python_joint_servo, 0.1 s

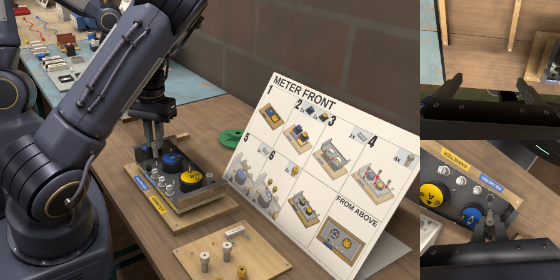R joints -17 45 33 108 -45 58 -139, 350 39 102, 0 -1 -100, -60 80 -1, 16. L joints -16 6 -14 124 -24 53 17, 335 238 151, 1 0 -100, 1 -100 0, 110. Torso joints 472. Base. Camera 15 -777 595, 45 74 -49, 85 -52 0
right.servo_j([-0.296, 0.785, 0.570, 1.878, -0.786, 1.019, -2.434])
right.gripper.move(0.016)
left.servo_j([-0.281, 0.100, -0.249, 2.168, -0.416, 0.924, 0.301])
left.gripper.move(0.110)
torso.move(0.472)
base.move(0.000, 0.000, 0.000)

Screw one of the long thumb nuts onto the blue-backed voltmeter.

right.servo_j([-0.288, 0.793, 0.569, 1.883, -0.795, 1.010, -2.454])
right.gripper.move(0.000)
left.servo_j([-0.281, 0.100, -0.249, 2.168, -0.415, 0.924, 0.300])
